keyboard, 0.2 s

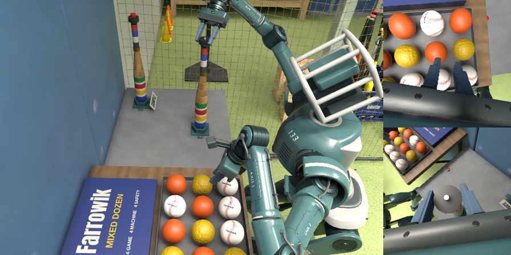R 62 557 1154, -36 71 -60, -85 1 52, 47. L 90 736 616, -39 91 14, 34 0 94, 24. Base. Camera 1030, 2 66 75, 100 -2 0

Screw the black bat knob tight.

R> a1 f2 w1 e20 x6
